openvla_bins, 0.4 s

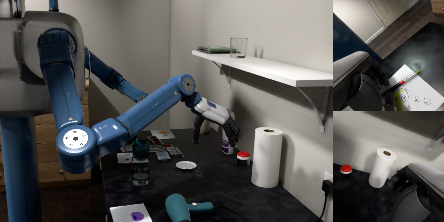R 186 110 1421, 4 87 48, 100 -4 -2, 114, tips 21 -1 177, 30 134 178, 5 133 178, -18 134 173, -39 134 152. L -231 187 1973, -1 97 25, 99 -2 14, 9, tips 24 -45 155, 25 -88 156, 9 -61 105, -14 -57 94, -30 -55 85. Camera 663, 2 -97 -24

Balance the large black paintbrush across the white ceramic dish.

128 128 128 128 128 128 213 128 128 128 128 128 128 128 128 128 128 128 128 128 128 128 128 131 129 128 128 128 16 128 128 128 128 128 128 128 128 128 128 128 128 128 128 128
